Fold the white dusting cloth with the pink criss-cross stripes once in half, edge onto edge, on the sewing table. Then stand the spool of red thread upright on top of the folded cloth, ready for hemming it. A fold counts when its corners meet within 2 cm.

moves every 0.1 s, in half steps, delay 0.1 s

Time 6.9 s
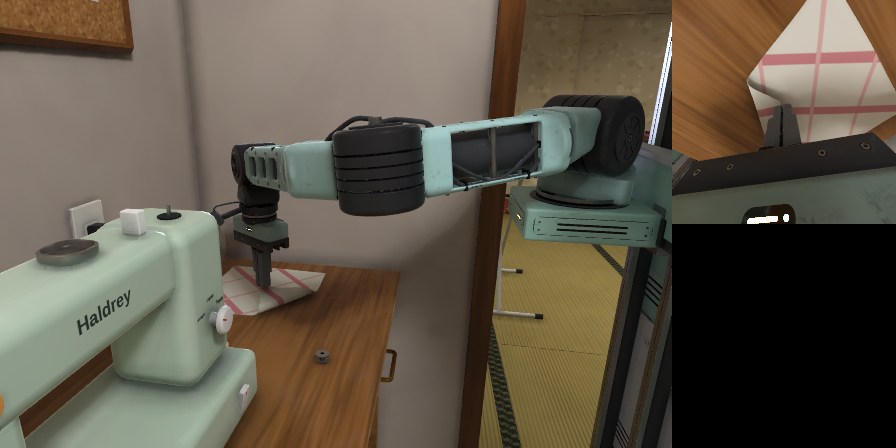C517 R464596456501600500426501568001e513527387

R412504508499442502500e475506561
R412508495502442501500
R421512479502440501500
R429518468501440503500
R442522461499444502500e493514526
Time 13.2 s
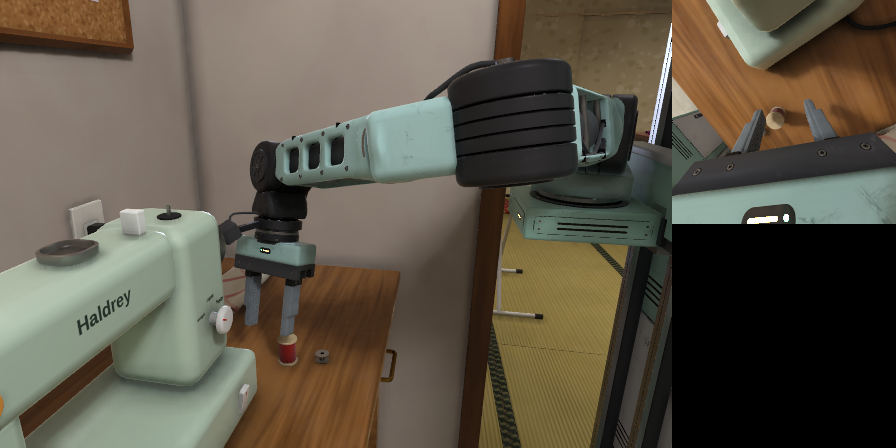C517 R477589403489597480416502554055e541513355

R529504509509534496500
R520504506506522497500
R511502501504512497500
hold
hold
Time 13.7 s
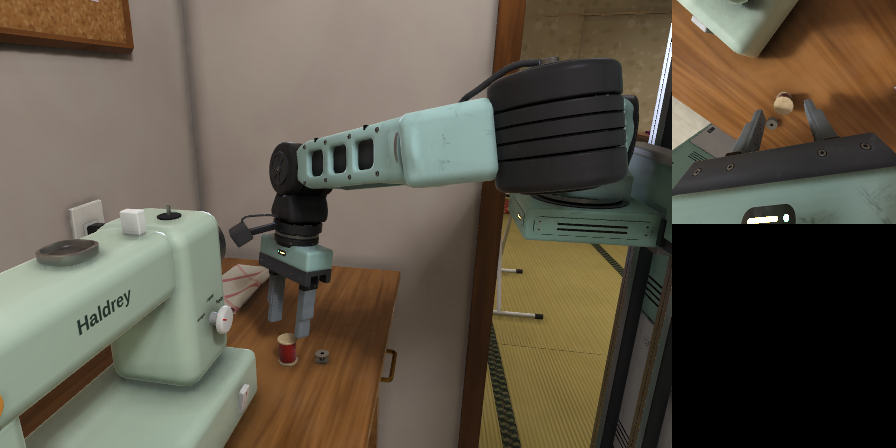C517 R483590405489599490432500573055e547513351

hold
R500502500
hold
R500504500
hold
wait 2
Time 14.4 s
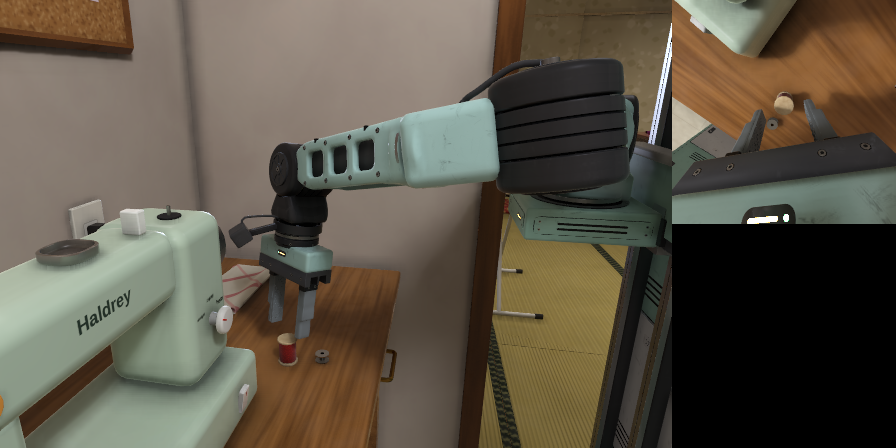C517 R483590404489599490432500574055e547513351

R501524498e497518501
R500546496e499532497
R498554495e495536502
R497542494e498524499
R499530497e497516501
Re500508500
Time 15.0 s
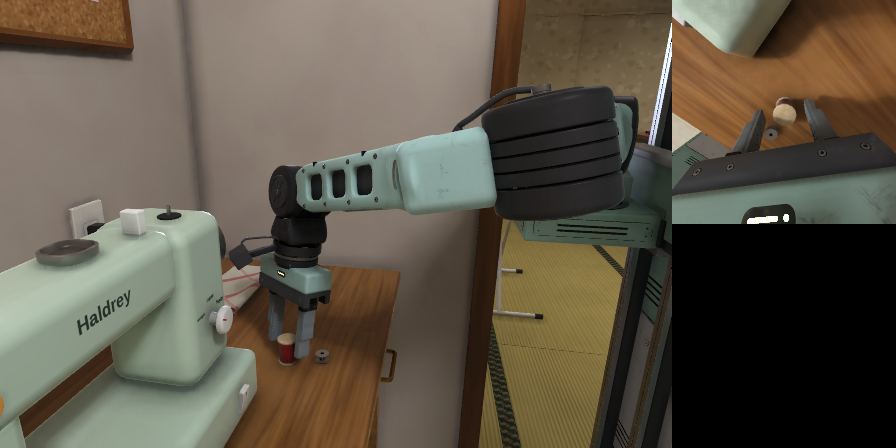C517 R483598404489599490432500574055e547519351

R500508500
hold
hold
hold
hold
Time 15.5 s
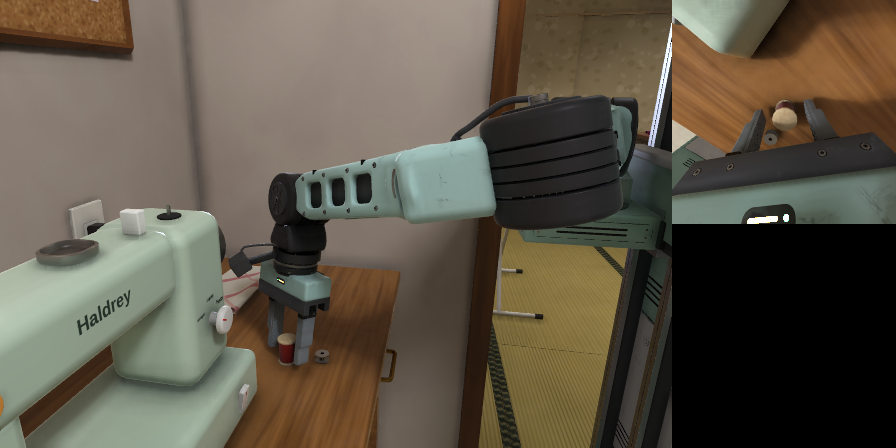C517 R482600403489599490432500574055e547520351

R502502501500500500463
hold
hold
hold
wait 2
R499490502
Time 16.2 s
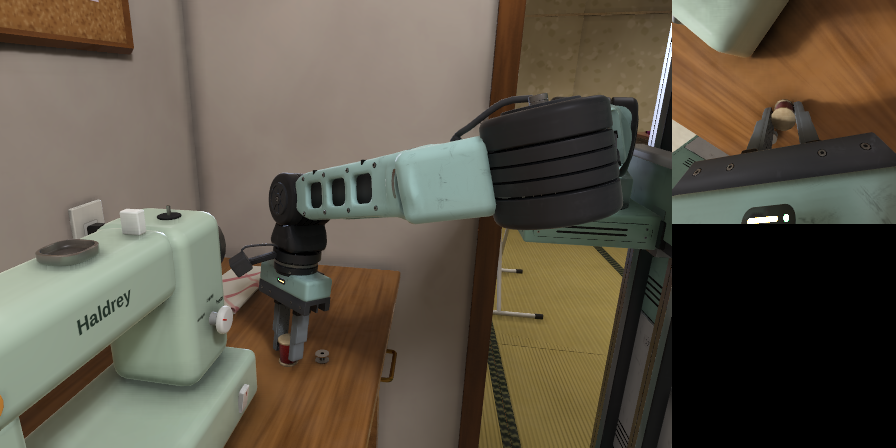C517 R483600404489599490432500574029e547520351

R496468507
R486456527
R471458555500498500500e453478534
R459474580500496500500e430496552
R452488592e423502561
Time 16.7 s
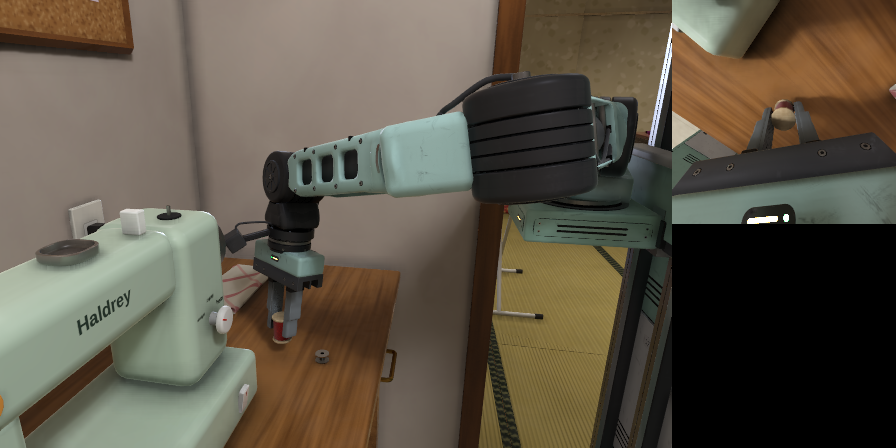C517 R479593410489599490432500573029e543516353

R450498596500496500500e420506571
R448502599e421510578
R448500599500496500500e426512581
R448502599e431512586
R448500599501496503500e435510590
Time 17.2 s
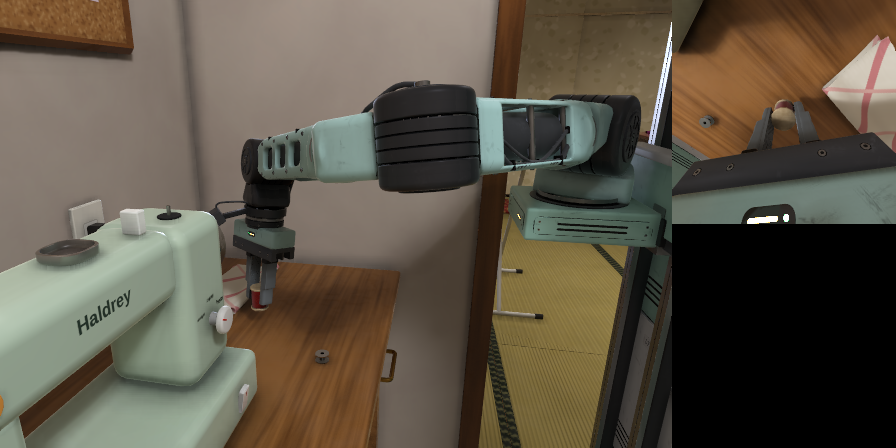C517 R466592433490599489430501571029e524518370

R449500598e441510591
R448500599501496503500e446510596
R449500598e451508599
R452502592500498500500e458506598
R456502585500498500500e465510594
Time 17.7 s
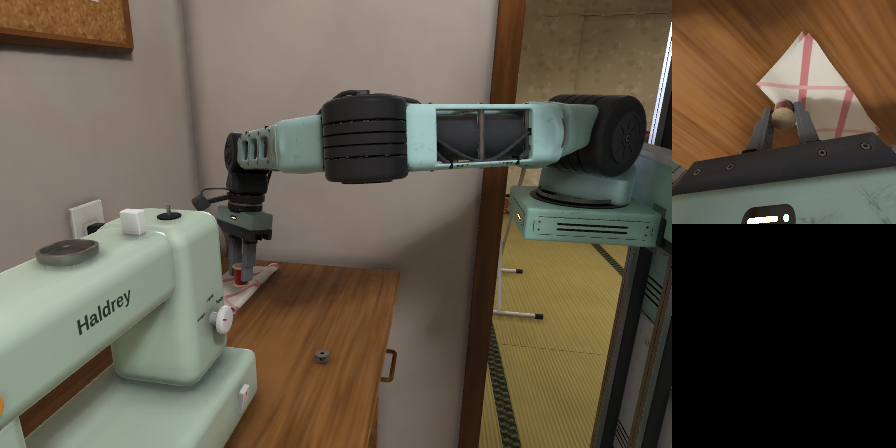C517 R454591457489599489428500569029e510520393

R464512569
R476524546
R487528525
R494518512
R497508505
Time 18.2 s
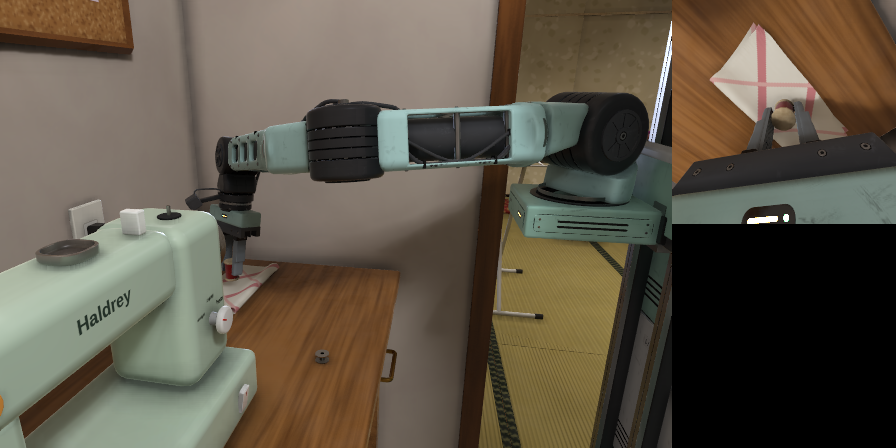C517 R447595470490599489427500568029e504523409

R500502500500498500500
R501502498
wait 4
R503500499
hold
hold
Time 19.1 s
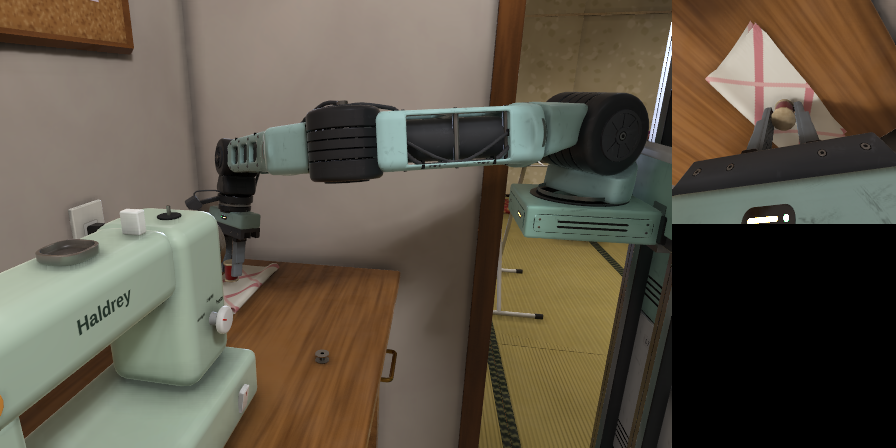C517 R447596470490599489426500568029e504524410

R501500498
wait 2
R500510500
R500520500
R500524500
R503518499
